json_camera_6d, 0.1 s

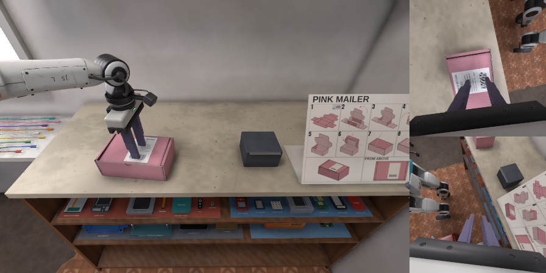R 388 103 355, -37 57 74, 46 -58 67, 22. L -211 38 626, 1 74 68, -11 67 -73, 44. Base. Camera 527, 0 -76 -65
{"right": {"position": [0.388, 0.103, 0.355], "rotation": [-0.807, -0.589, 0.053, 0.464, -0.575, 0.674], "gripper": 0.022}, "left": {"position": [-0.211, 0.038, 0.626], "rotation": [0.994, 0.071, -0.089, -0.113, 0.672, -0.732], "gripper": 0.044}, "base": [0.000, 0.000, 0.000]}

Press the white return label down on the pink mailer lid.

{"right": {"position": [0.388, 0.102, 0.355], "rotation": [-0.808, -0.588, 0.051, 0.462, -0.578, 0.673], "gripper": 0.022}, "left": {"position": [-0.209, 0.030, 0.640], "rotation": [0.994, 0.070, -0.088, -0.112, 0.674, -0.731], "gripper": 0.044}, "base": [0.000, 0.000, 0.000]}
